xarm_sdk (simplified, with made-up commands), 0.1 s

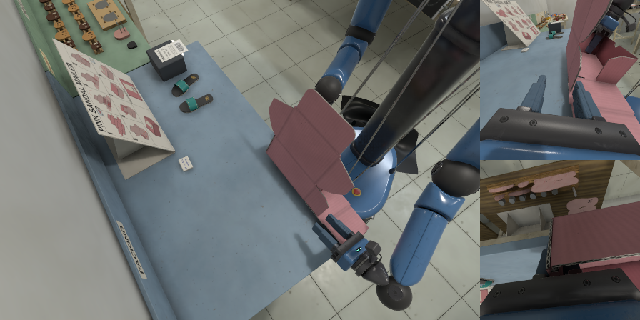R 440 -92 818, 53 0 -85, -1 100 0, 13. L 546 203 875, 7 -98 -21, -95 0 -31, 48. Base. Camera 821 230 1657, -21 -38 -90, -84 54 -3
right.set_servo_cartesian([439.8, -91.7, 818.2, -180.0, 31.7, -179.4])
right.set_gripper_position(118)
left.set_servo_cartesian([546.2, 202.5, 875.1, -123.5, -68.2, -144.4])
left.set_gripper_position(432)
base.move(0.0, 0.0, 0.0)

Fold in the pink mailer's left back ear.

right.set_servo_cartesian([440.4, -91.9, 817.4, -180.0, 31.8, -179.6])
right.set_gripper_position(0)
left.set_servo_cartesian([566.1, 181.2, 876.7, -123.3, -68.7, -144.6])
